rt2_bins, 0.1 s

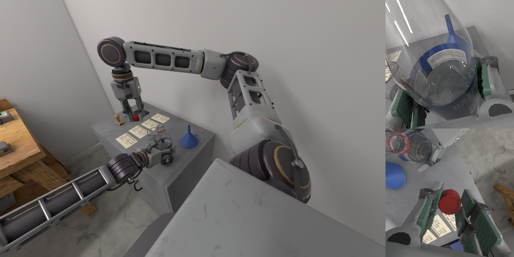R 535 -298 264, 0 0 -100, 73 68 0, 31. L 424 -340 99, 9 -90 -42, -100 -10 -1, 63. Camera 77 -71 568, 45 -62 -64, -81 -59 0

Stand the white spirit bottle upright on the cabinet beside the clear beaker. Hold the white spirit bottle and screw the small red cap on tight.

0 112 124 136 127 128 150 204 128 128 128 128 128 128 124
